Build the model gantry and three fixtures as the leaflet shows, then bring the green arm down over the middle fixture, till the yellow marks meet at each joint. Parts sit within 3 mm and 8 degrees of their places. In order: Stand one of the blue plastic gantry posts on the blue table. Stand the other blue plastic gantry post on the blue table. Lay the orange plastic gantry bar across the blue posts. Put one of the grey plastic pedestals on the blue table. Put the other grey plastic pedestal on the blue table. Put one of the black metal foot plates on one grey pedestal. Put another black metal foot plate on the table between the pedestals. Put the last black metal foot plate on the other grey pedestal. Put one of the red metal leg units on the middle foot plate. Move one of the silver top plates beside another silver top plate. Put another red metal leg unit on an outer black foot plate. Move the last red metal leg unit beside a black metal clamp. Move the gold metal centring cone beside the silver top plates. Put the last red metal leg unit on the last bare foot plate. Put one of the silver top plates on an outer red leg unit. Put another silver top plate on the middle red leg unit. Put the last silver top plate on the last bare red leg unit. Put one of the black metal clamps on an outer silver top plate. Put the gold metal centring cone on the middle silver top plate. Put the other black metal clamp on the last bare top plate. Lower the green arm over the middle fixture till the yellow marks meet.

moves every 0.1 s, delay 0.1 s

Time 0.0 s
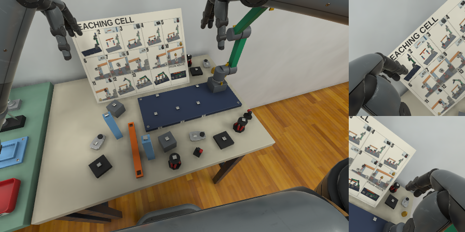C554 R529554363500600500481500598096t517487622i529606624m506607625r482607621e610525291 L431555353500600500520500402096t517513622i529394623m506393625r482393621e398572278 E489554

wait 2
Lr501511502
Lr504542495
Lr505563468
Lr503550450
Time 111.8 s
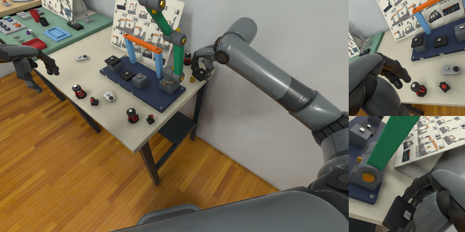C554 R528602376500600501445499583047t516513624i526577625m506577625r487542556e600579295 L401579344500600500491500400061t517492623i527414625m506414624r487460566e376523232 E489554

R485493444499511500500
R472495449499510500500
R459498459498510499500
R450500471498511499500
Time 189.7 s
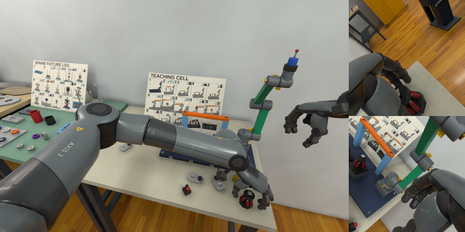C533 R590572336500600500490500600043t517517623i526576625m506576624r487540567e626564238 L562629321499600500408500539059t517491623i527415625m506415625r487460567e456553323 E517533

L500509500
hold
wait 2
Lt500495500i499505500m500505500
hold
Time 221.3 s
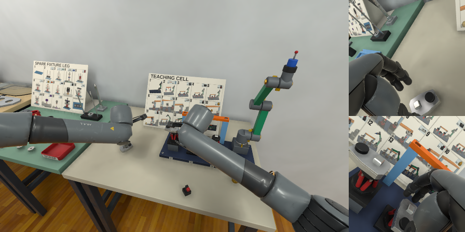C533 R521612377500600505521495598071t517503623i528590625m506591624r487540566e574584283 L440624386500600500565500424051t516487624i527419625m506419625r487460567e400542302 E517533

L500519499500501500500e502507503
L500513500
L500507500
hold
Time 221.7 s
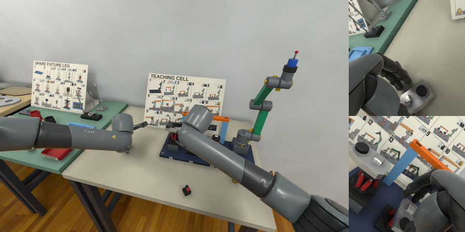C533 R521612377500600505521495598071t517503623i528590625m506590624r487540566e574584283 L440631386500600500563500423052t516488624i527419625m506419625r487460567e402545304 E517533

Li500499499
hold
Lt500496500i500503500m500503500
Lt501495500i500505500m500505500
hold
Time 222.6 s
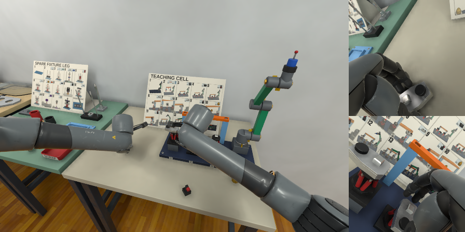C533 R521612377500600505521495598071t517503623i528590625m506590624r487540566e574584283 L440632387500600500563500423040t516484624i526426625m506427624r487460567e401545304 E517533

Lt501495500i500505500m500505500
Lt501494500i500504500m500505500
Lt501494500i500505500m500505500
Lt500498499i500501500m500501500
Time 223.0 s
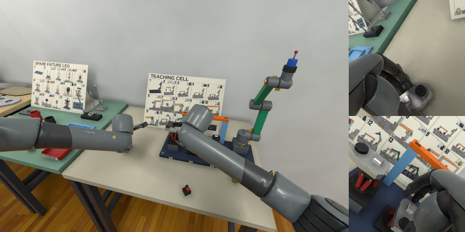C533 R521612377500600505521495598071t517503623i528590625m506590624r487540566e574584283 L440632387500600500563500423033t516481624i526431625m506432625r487460567e401545304 E517533

Lt501482496i499507498m500507497r500500498
Lt503468490i499513496m500513494r500500497
Lt504460485i499518494m500518492r500500497
Lt505462486r500500497
Lt505462486i498519494m500519492r500500497
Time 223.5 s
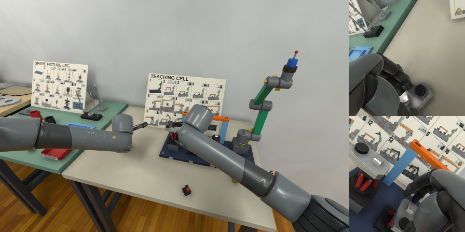C533 R521612377500600505521495598071t517503623i528590625m506590624r487540566e574584283 L440632387500600500563500423029t516478623i525432624m506432624r487460564e402545304 E517533

Lr500500497
Lr500500497
hold
R500497500t500497500i500503500m500503500 L500498499r500499497
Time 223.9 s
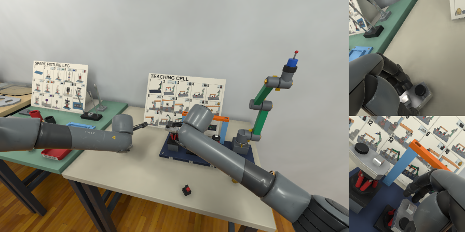C533 R521612377500600505521495598071t517503623i528590625m506590624r487540566e574584283 L440632387500600500563500423029t516478623i525432624m506432624r487460560e402545304 E517533

R502487499i500504500m500504500 L502488498
R507476496t500497500 L507474496500502500500
R521470487499499500500i500501500e521492496 L520464489500505500500r500499499
R535470479499497500500e534495489 L531459482500509500500
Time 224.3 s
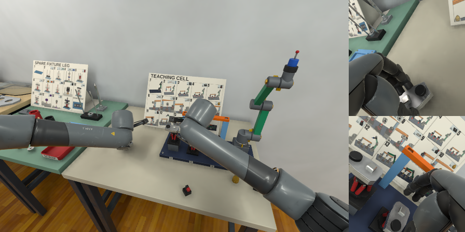C533 R523605375500600505521495598077t517500623i528594625m506594624r487540566e575583283 L443625385500600500562500421029t516478623i525432624m506432624r487459557e401543302 E517533

R546476473499494500500e542501480 L538457479500512500500
R552483470499493500500e545504473 L541457479499514500500
R554492469498492500500 L544459480499516501500
R554499468498492500500 L548463482499517501500
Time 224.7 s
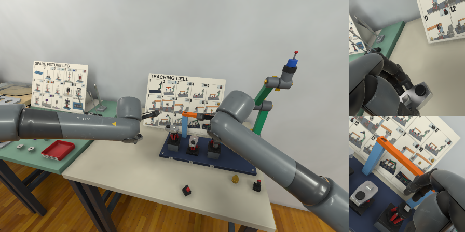C533 R543596364500600504512496599078t517500623i528594625m506594624r487540566e592583275 L459607377500600500546500411029t516478623i525432624m506432624r487458557e399537300 E517533

R555505468498492500500 L553471488499518500500
R555509468498492500500 L557479495500519500500e522493518
R554510469498492500500 L561488501500519500500e530495523
R553510469498492500500 L562492504500518500500e535499525
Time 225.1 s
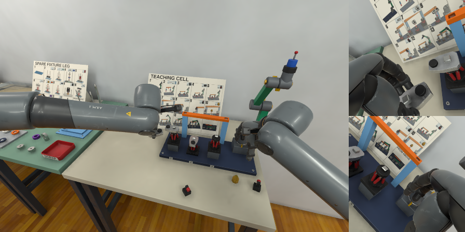C533 R566598350500600502500498600078t517500623i528594625m506594624r487540566e609586257 L483596372499600500520500402029t516478623i525432624m506432624r487458557e405533304 E517533

R550509471499494500500 L562494504499518500500e535502523
R543508475499495499500 L562493505500518499500e538501521
R532506481 L562494505500516499500
R522504487499498500500 L561494505500514500500
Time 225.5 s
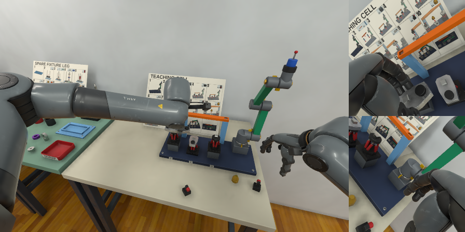C533 R586602338500600501491499600078t517500623i528594625m506594624r487540566e619585237 L510593375498600499494499400029t516478623i525432624m506432624r487458557e421533315 E517533

R511502494 L557495505500512500500
L550495504501510499500e538502509
L538496503501507499500e530500505
L525497502500504499500
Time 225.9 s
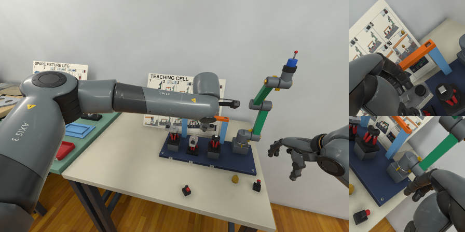C533 R590602336500600500490500599078t517500623i528594625m506594624r487540566e621584231 L533591376497600500477499403029t516478623i525432624m506432624r487458557e440534321 E517533

L511499502
L503500501
hold
hold
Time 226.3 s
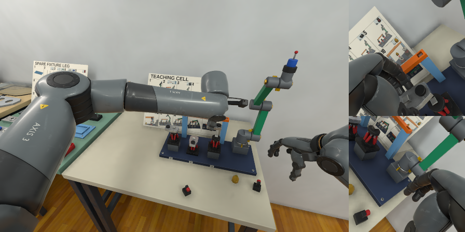C533 R590602336500600500490500599078t517500623i528594625m506594624r487540566e621584231 L538590377498600499475499403029t516478623i525432624m506432624r487458557e446535322 E517533

L504505498501500499500
L509510497501501498500
L512514496501501498500
L511514496501500498500
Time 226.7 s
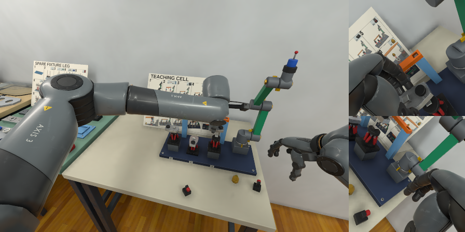C533 R590602336500600500490500599078t517500623i528594625m506594624r487540566e621584232 L541593376500600500474500404029t516478623i525432624m506432624r487458557e447536322 E517533

L509514497
R500500499 L505512498
L502509499t506462486r500499499
L500505500
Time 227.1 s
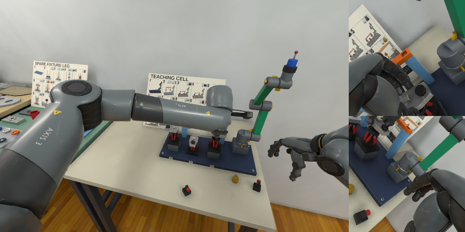C533 R590602336500600500490500599078t517500623i528594625m506594624r487540566e621584231 L544599375501600501474501404029t516478623i525432624m506432624r487458557e449540323 E517533

L499504500
L500504500
hold
hold
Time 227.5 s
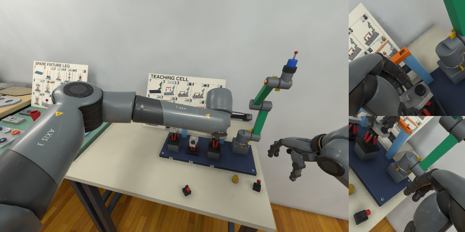C533 R590602336500600500490500599078t517500623i528594625m506594624r487540566e621584232 L544601375501600501474501404029t517478623i525432624m506433624r486457556e449541323 E517533

hold
hold
hold
hold
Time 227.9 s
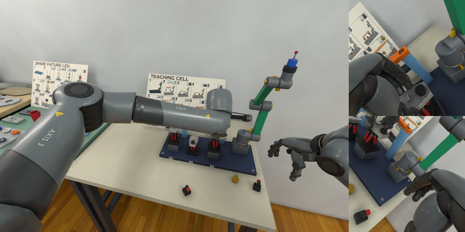C533 R590602336500600500490500599078t517500623i528594625m506594624r487540566e621584231 L544601375501600501474501404029t517478623i525432624m506433624r486457556e450541323 E517533

L499501500
L499503500
L500504500
L500503500
hold
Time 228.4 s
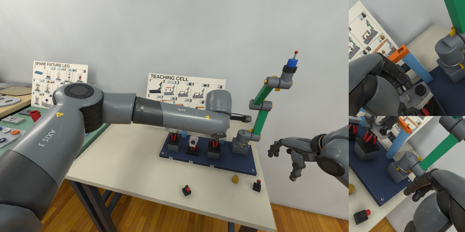C533 R590602336500600500490500599078t517500623i528594625m506594624r487540566e621584231 L544602375501600501474501404029t517478623i525432624m506433624r486457556e449541323 E517533

L500502500
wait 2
Lt502480495i499510497m500510496
L500501500t500501500i500501500m500501500
Li500499500m500499500
Lt500501500i500498500m500498500
Lt500501500i500498500m500498500
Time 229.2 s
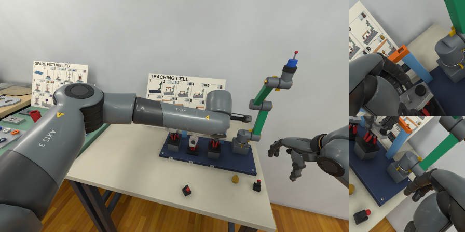C533 R590602336500600500490500599078t517500623i528594625m506594624r487540566e621584231 L544602375501600501474501404033t516481624i526431625m506431625r486457556e449541323 E517533

Lt500502500i500497500m500497500
Lt500506500i501492500m500492500r500502504
Li501492500m500491500r500503506
Lt500503500m500494500r500502507
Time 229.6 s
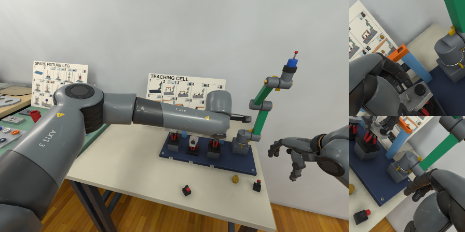C533 R590602336500600500490500599078t517500623i528594625m506594624r487540566e621584231 L544602375501600501474501404043t516485624i526425625m506425625r487458558e450542323 E517533

Lr500501506
L499496499t501496500i500501500m500501500r500500505
L499486498t501490499i500504500m500504499r500500502e497489498
L495477494500502500500t500497500i500503500m500503500r500500501
